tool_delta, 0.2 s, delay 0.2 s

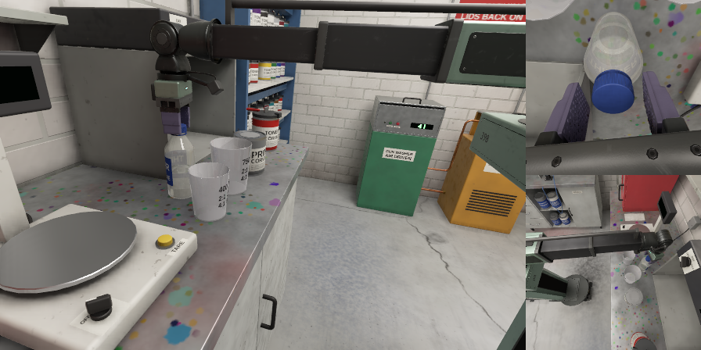R -195 163 650, 0 100 0, -5 0 -100, 56. Base. Camera 343, 2 40 92, 100 -5 0

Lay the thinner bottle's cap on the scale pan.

R502499500499500500460 B500500500
